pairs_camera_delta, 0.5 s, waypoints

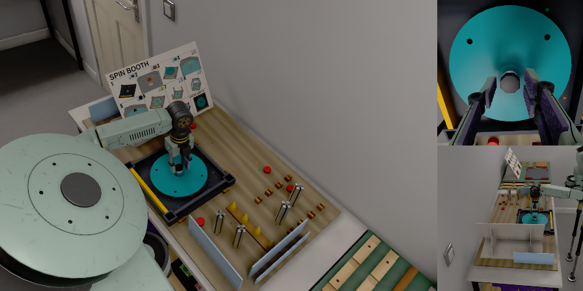R -142 71 1190, -9 67 74, 79 -40 46, 40. Base. Camera 1023, 9 -67 -74

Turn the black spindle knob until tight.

position x=-1 y=+0 z=+0 rotation rx=+0.0 ry=-0.4 rz=-0.3 grip=-21 | base forward=+0 left=+0 turn_left=+0.0
